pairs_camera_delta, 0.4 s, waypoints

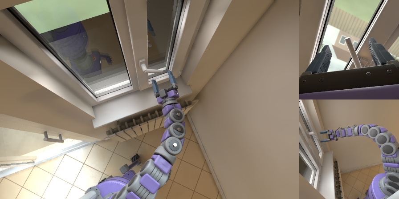R 61 -106 959, -24 -90 37, -77 40 49, 86. Base. Camera 2345, 0 -26 -97

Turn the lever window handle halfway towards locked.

position x=+18 y=+53 z=-18 rotation rx=-0.2 ry=+0.1 rz=-0.1 grip=+8 | base forward=+0 left=+0 turn_left=+0.0
